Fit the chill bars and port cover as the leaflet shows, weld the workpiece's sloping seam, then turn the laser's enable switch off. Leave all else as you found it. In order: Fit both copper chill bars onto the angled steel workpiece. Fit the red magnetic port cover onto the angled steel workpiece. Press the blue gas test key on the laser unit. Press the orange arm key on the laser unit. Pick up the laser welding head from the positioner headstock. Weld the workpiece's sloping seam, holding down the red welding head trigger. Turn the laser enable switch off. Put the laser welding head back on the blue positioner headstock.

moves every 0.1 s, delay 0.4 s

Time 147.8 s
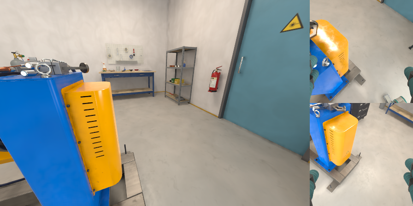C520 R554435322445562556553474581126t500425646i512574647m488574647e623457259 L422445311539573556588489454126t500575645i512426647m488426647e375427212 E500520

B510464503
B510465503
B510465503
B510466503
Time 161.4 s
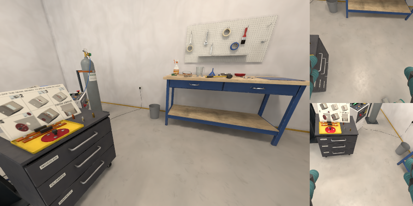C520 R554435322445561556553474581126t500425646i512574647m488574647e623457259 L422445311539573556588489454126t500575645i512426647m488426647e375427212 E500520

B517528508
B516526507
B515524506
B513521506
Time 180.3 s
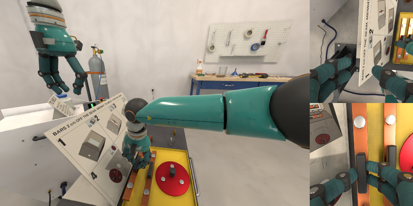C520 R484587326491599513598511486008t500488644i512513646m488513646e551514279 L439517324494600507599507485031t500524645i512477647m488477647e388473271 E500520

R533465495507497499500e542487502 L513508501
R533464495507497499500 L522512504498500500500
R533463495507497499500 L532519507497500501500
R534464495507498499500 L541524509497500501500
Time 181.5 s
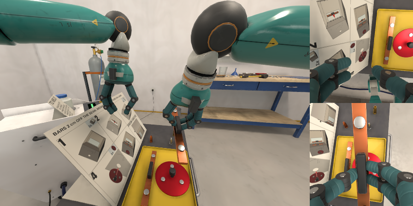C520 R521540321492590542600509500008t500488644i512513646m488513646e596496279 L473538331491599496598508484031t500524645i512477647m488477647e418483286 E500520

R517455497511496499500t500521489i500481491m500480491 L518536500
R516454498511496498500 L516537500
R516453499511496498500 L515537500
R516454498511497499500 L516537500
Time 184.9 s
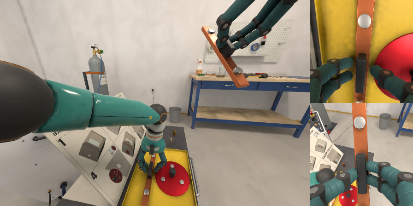C520 R543487320486564575598500518008t500488644i512513646m488513646e623467262 L497598326490599494598509485025t500522645i512479647m488479647e455511279 E500520

Lt500495500i500505500m500505500
Lt500495500i500506500m500506500
Lt500495500i500506500m500506500
Lt500501500i500501500m500503500
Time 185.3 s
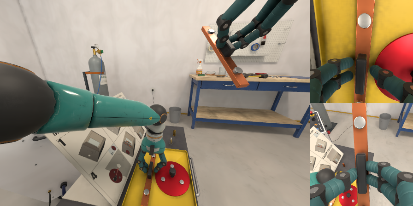C520 R543487320486564575598500518008t500488645i512513646m488513646e623467262 L497599326490599495598509485021t500520645i512481647m488481647e455511279 E500520

Lt500494498i500505498m500504498
Lt500494497
Lt500493498i500506498m500505498
Lt500494498i500506498m500506498
Lt500493498i500507498m500507498
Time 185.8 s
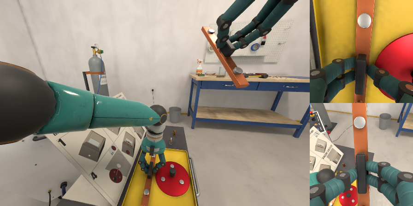C520 R543487320486564575598500518008t500488645i512513646m488513646e623467262 L497599326490599495598509485014t500517646i512485647m488486648e456511279 E500520

Li500508497m500508497
Lt500492497
hold
Lt500490496i500508497m500510496
L500499500
L500494500t500489495i500509497m500511495
L500486500
R500498499501500500500 L500476501t500487494i500510496m500511495
L500467501e483490507
L500462499501500499500t500485493i500511495m500512495e477489508
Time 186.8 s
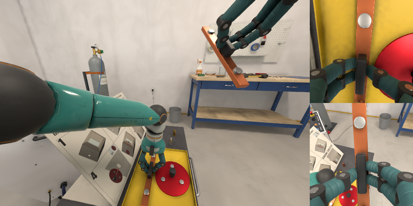C520 R543487320486564575598500518008t500488645i512513646m488513646e623467262 L497598326490599495598509485009t500514645i512488646m488487647e455511279 E500520

L500459497504500498500
R500499499 L500453495509501497500t500484492i500512495m500513494
L499448493512502496500
L498446492514502496500t500482492i500513495m500515494
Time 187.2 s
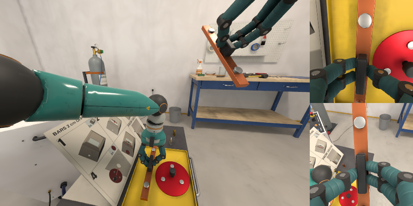C520 R543487320486564576598500518008t500488645i512513646m488513646e623467262 L497588326490599495598509485009t500514645i512488646m488488646e450508282 E500520

L497447491514502496500
L494448492514503496500t500481491i500515494m500516493
L489449494514503496500t500480490m500517493
L483451495513502496500t500479489i500516493m500517492
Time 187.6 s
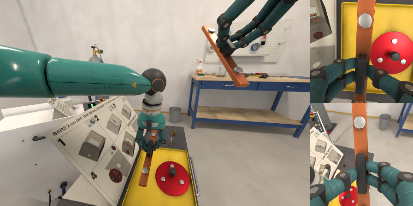C520 R543487320486564576598500518008t500488645i512513646m488513646e623467261 L496567324495599510599506484009t500514645i512488646m488488646e434501285 E500520

L479452496511502496500
L474453498510502497500t500478488i500517492m500518491
L470455498510501497500
L468456499510501497500t500477488i500519492m500519491
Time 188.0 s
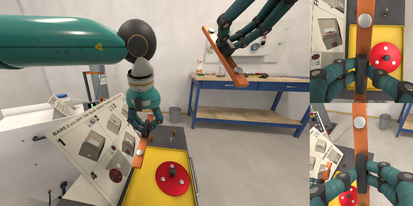C520 R543487320486564576598500518008t500488645i512513646m488513646e623467261 L493545322502595532598504482008t500513645i512488646m488488647e420491286 E500520

L468455500511502497500
L468455500511502498500
L468456499511502497500
L468456499511502497500
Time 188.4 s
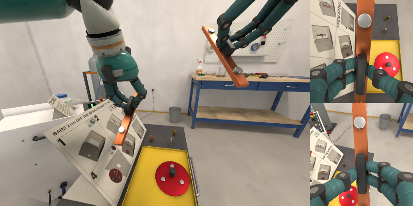C520 R543487320486564576598500518008t500488645i512513646m488513646e623467261 L481525322508588547598502480008t500513645i512488646m488488646e405482281 E500520

L467456499510501497500
L467456500510501497500
L469458500511502497500
L475465499509502498500
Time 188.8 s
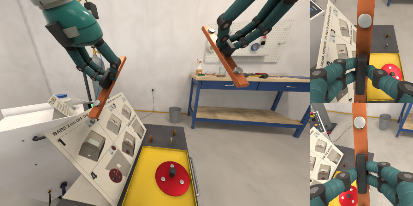C520 R543487320486564576598500518008t500488645i512513646m488513646e623467261 L467506322514579560597500477008t500513645i512488647m488488646e389472272 E500520

L482475499506501499500
L491486500503500499500
L497495500
hold
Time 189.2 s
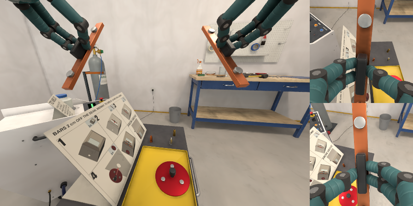C520 R543487320486564576598500518008t500488645i512513646m488513646e623467261 L454487323519568571597500475008t500513645i512488647m488488646e375463256 E500520

hold
hold
B500500504
B500501510
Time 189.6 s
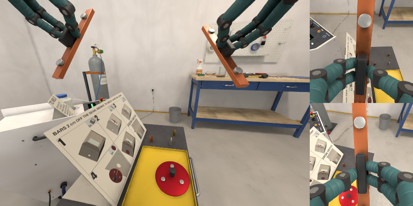C520 R543487320486564576598500518008t500488645i512513646m488513646e623467261 L450483323520565573597499475008t500513645i512488647m488488646e372460249 E500520

B501501518
L499499499501500500500 B501501525
B501502532
B501502538
B501502545
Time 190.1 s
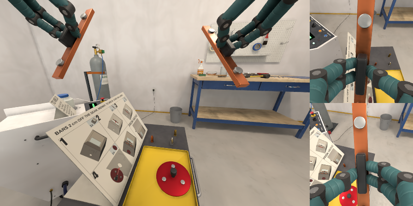C520 R543487320486564576598500518008t500488645i512513646m488513646e622467262 L450483323520565574597500475008t500513645i512488647m488488646e372460249 E500520

B501503551
B502503557
B502503562
B502503567
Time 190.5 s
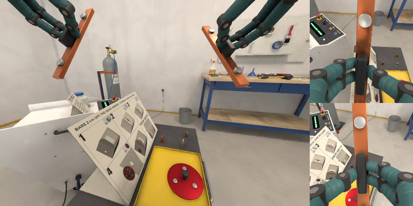C520 R543487320486564576598500518008t500488645i512513646m488513646e623467262 L450483323520564574597500475008t500513645i512488647m488488646e372460249 E500520

B502504571
B502504574
B502504577
B502504580
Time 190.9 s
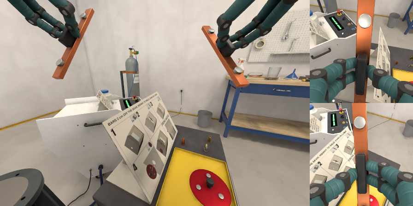C520 R543487320486564576598500518008t500488645i512513646m488513646e623467262 L450483323520564574597500475008t500513645i512488647m488488646e372460249 E500520

B502504582
B503504583
B503505583
B502505583
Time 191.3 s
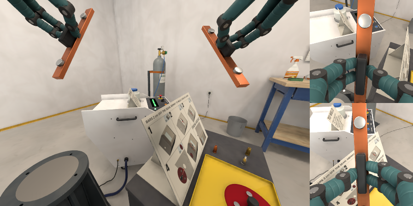C520 R543487320486564576598500518008t500488645i512513646m488513646e623467262 L450483323520564574597500475008t500513645i512488647m488488646e372460249 E500520

B502504583
L500498498 B502504581
B502504579
Rt500520490i500479489 B502504576
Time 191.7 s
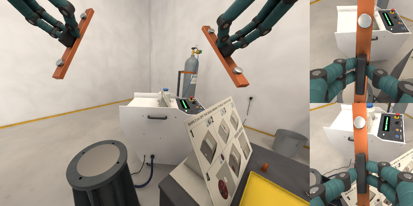C520 R543487320486564576598500518008t500488645i512513646m488513646e622467262 L450483323520564574597500475008t500513645i512488647m488488646e371460249 E500520

B502504573
B502504569
B502503565
B502503560
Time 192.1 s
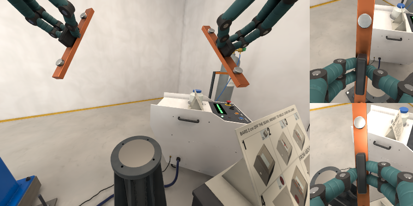C520 R543487320486564576598500518008t500488645i512513646m488513646e623467262 L450482322520564574597500475008t500513645i512488647m488488646e371460249 E500520

B502503554
B501502549
B501502543
B501502536
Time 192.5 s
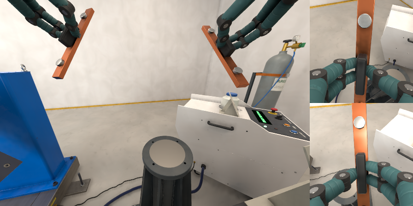C520 R543487320486564576598500518008t500487645i512513646m488513646e623467262 L450483323520564574597500475008t500513645i512488647m488488646e372460249 E500520

B501502528
B501501522
B501500515
B500500507
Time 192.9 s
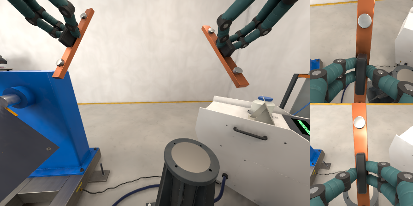C520 R543487320486564576598500518008t500487645i512513646m488513646e623467262 L450483323520564574597500475008t500513645i512488647m488488646e372460249 E500520

B500500503
B500500507
B500499514
B500499521
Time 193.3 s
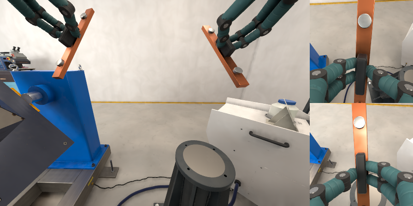C520 R543487320486564576598500518008t500487645i512513646m488513646e623467262 L450483323520564574597500475008t500513645i512488647m488488646e372460249 E500520

B500499528
B500498535
B500497541
B500497547
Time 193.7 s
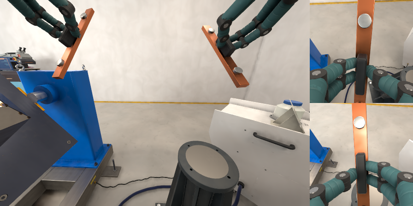C520 R543487320486564576598500518008t500487645i512513646m488513646e623467261 L450483323520564574597500475008t500513645i512488647m488488646e372460249 E500520

B500497553
B500497558
B500496563
B500496567
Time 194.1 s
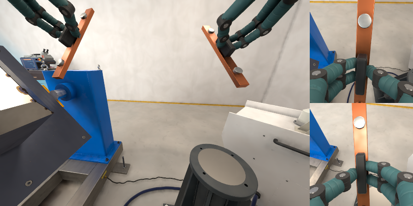C520 R543487320486564576598500518008t500487645i512513646m488513646e623467262 L450483323520564574597500475008t500513645i512488647m488488646e372460249 E500520

B500496571
B500496575
B500495578
B500495580
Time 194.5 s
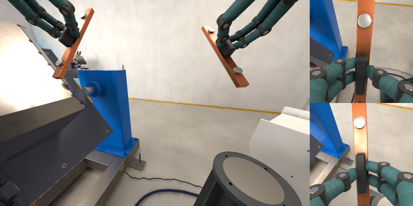C520 R543487320486564576598500518008t500487645i512513646m488513646e623467262 L450483323520564574597500475008t500513645i512488647m488488646e372460249 E500520

B500495582
B500495583
B500495584
B500496584
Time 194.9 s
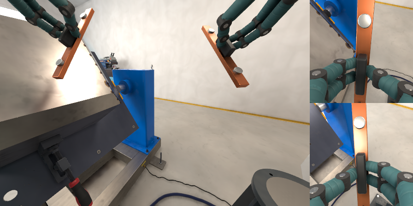C520 R543487320486564576598500518008t500487645i512513646m488513646e623467262 L450483323520564574597500475008t500513645i512488647m488488646e372460249 E500520

B500496583
B500495581
B500495580
B500495578
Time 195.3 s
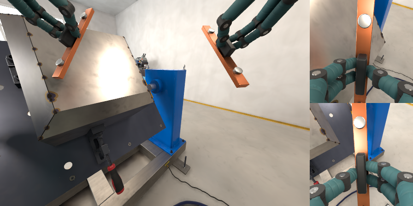C520 R543487320486564576598500518008t500487645i512513646m488513646e623467262 L450483323520564574597500475008t500513645i512488647m488488646e372460249 E500520

B500495575
B500496572
B500496568
B500496563
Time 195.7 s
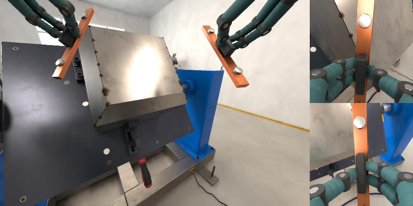C520 R543487320486564576598500518008t500487645i512513646m488513646e623467262 L450483323520564574597500475008t500513645i512488647m488488646e372460249 E500520

B500497558
B500497553
B500497548
B500498541
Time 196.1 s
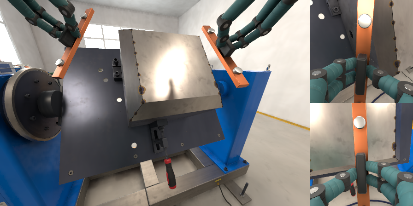C520 R543487320486564576598500518008t500487645i512513646m488513646e623467262 L450483323520564574597500475008t500513645i512488647m488488646e372460249 E500520

B500498535
B500498528
B500499522
B500499515
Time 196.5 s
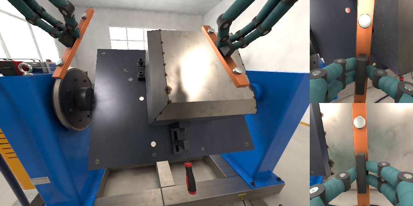C520 R543487320486564576598500518008t500487645i512513646m488513646e623467262 L450483323520564574597500475008t500513645i512488647m488488646e372460249 E500520

B500499508
hold
hold
hold
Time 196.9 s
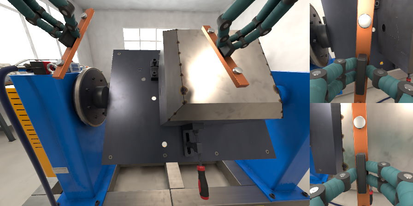C520 R543487320486564576598500518008t500487645i512513646m488513646e623467262 L450483323520564574597500475008t500513645i512488647m488488646e372460249 E500520

hold
R500501498501500496500 L507500502500501498500
R501504497501499492500 L516502505500503496500
R501507497501498488500 L525504508500504494500
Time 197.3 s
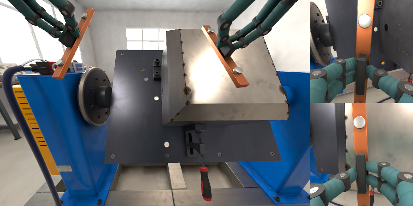C520 R543487320486564576598500518008t500487645i512513646m488513646e623467262 L450483323520564574597500475008t500513645i512488647m488488646e372460249 E500520

R501509496501498485500 L532504510500505492500
R501510495501498483500 L535504511500506492500
R501510495501498483500 L535505511501506492500
R501510495501498483500 L535505511501506491500
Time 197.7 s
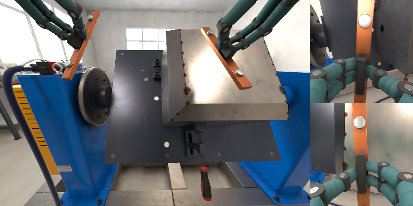C520 R544489319491564576598492519008t500487645i512513646m488513646e622467263 L455484324524564573596496472008t500513645i512488647m488488646e373462252 E500520

R501510495501498483500 L535505512500505491500
R501510495501498483500e486494512 L535505512500506491500
R501511496501498483500e486488511 L535505511501506491500
R501511495501498483500e485486511 L534505511501506492500
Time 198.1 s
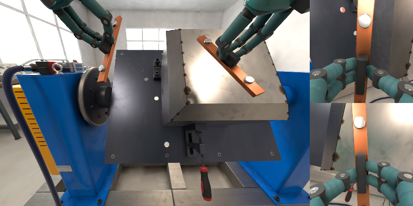C520 R544494317505564577592467522008t500487645i512512646m488512646e616467268 L471486329538560571592485464008t500513645i512488647m488488646e379469262 E500520

R501511495501498483500e483487512 L534505511500506492500
R502511495501498483500e482488512 L534505511500506491500
R501511495501498483500e480489512 L532505512501505491500i500519490
R501510495501498483500e478489512 L528506512501504494500
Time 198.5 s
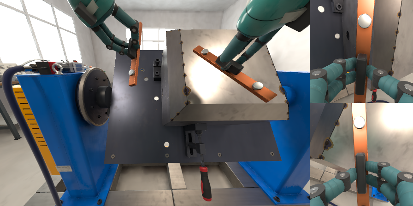C520 R545499316518560578580444524008t500487645i512512646m488512646e610464274 L487489335551554567586473456008t500513645i512488647m488488646e387477270 E500520

R501511495501498484500e476487511 L524506512500502496500
R501513495501498484500e471481511 L520508512500501498500
R501510495501498483500e466475510 L517507512
R501508496501498486500e469479507 L512506510
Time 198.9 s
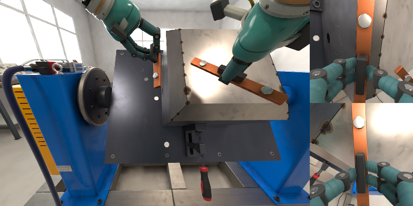C520 R546504314530552580562426525008t500487645i512512645m488512646e602459279 L501492340562547562578463450008t500513645i512488646m488488646e397484276 E500520

R501506497500499490500e477486505 L508504506
Rt500521490m500482492e488493503 L505501503
R500500499500500499500
R500498499
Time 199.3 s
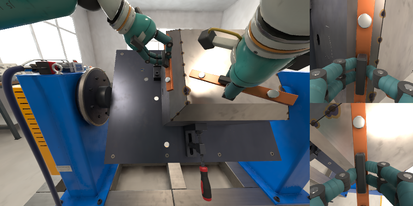C520 R547509312540542582541412526008t500487645i512512645m488512646e589452284 L510496346565546561576461448008t500513645i512488646m488488646e405488280 E500520

hold
R500499499
hold
hold
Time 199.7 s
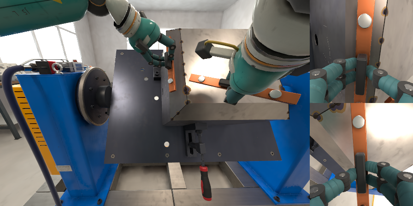C520 R547510312541540582535410526008t500487645i512512645m488512646e583448285 L512496347564546561576461448008t500513645i512488646m488488646e408488282 E500520

R500499499
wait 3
L501499499
L502500500
L504501502
L505502502
L504502502
